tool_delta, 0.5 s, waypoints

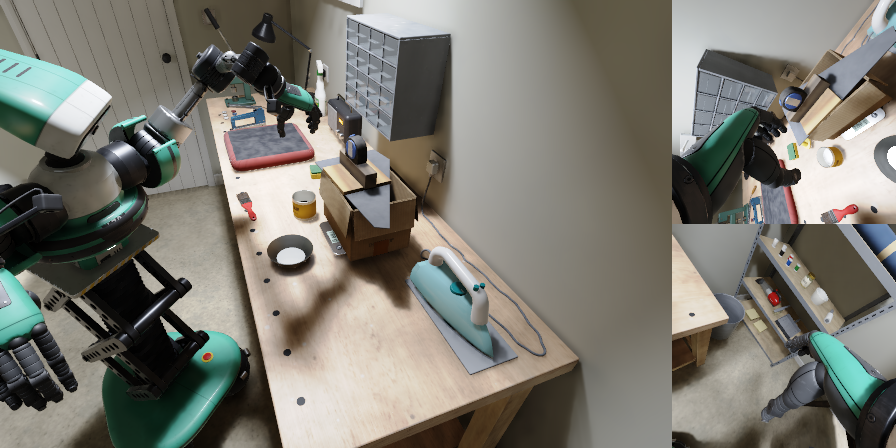R -382 443 281, 0 100 0, 71 0 -71, 96, tips 15 -12 123, 21 106 124, 4 106 125, -13 107 122, -28 104 102. L -96 374 876, -14 92 37, -92 2 -39, 62, tips 15 -8 124, 21 -85 126, 4 -85 125, -13 -86 121, -28 -88 110. Camera 749, 0 61 79, 100 0 0

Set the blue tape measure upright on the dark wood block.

R500500501 L501503501499500500501t500500500m500500500
